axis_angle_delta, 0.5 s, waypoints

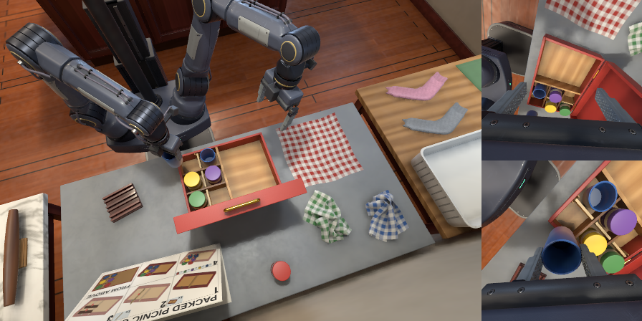R 352 64 980, 0 0 -100, 64 77 0, 56. L 380 406 1112, 6 -20 -98, 96 26 0, 110. Base. Camera 745 204 1730, -37 10 -93, 30 95 -2

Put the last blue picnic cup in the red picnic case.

right position: 0.1 3.9 -4.2; rotation: 0.55 -0.51 0.66 0.7; gripper: 5.0
left position: 0.0 -0.1 0.0
base: 0.0 0.0 0.0
